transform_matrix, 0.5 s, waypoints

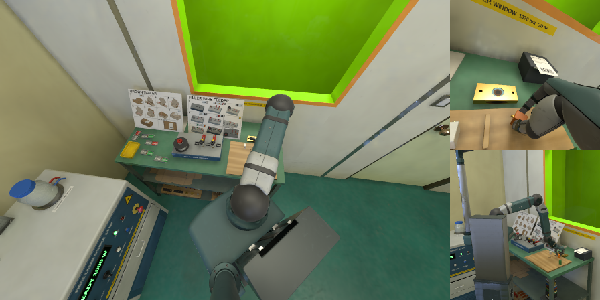R 388 -452 894, 29 6 -95, 20 -98 0, 5, tips 15 31 124, 16 58 125, 6 43 74. Base. Head -35 56. Camera -2 132 1797, 46 -32 -83, -57 -82 0
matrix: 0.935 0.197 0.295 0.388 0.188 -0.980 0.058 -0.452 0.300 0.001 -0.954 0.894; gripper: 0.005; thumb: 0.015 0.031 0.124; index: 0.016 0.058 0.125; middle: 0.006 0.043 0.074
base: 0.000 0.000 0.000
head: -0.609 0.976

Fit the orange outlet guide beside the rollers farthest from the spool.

matrix: 0.922 0.268 0.278 0.407 0.257 -0.963 0.075 -0.421 0.288 0.002 -0.958 0.938; gripper: 0.000; thumb: 0.016 0.039 0.122; index: 0.017 0.051 0.123; middle: 0.006 0.043 0.069
